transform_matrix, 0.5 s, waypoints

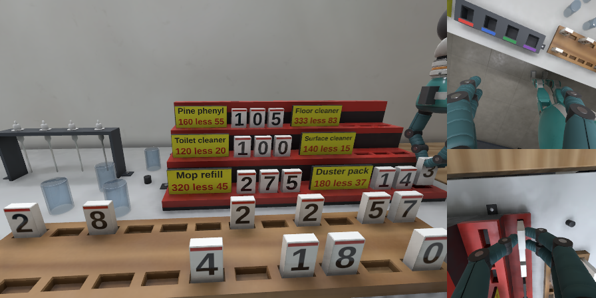R 390 -535 81, -4 1 -100, -95 31 4, 7, tips 0 -12 145, 12 12 146, -12 12 146. L 361 320 295, 0 0 -100, 0 -100 0, 126, tips 0 75 145, 12 -74 147, -12 -74 147. Base. Head -21 18. Camera 195 -34 217, 89 -34 -31, -36 -93 0
right matrix: -0.310 -0.950 -0.038 0.390 -0.951 0.310 0.006 -0.535 0.006 0.038 -0.999 0.081; gripper: 0.007; thumb: 0.000 -0.012 0.145; index: 0.012 0.012 0.146; middle: -0.012 0.012 0.146
left matrix: 1.000 0.000 0.004 0.361 0.000 -1.000 0.002 0.320 0.004 -0.002 -1.000 0.295; gripper: 0.126; thumb: 0.000 0.075 0.145; index: 0.012 -0.074 0.147; middle: -0.012 -0.074 0.147
base: 0.000 0.000 0.000
head: -0.367 0.314

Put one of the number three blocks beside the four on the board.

right matrix: -0.310 -0.950 -0.038 0.390 -0.951 0.310 0.006 -0.534 0.006 0.038 -0.999 0.064; gripper: 0.000; thumb: 0.000 0.000 0.140; index: 0.012 0.002 0.143; middle: -0.012 0.003 0.143
left matrix: 1.000 0.000 0.005 0.361 0.000 -1.000 0.002 0.320 0.005 -0.002 -1.000 0.295
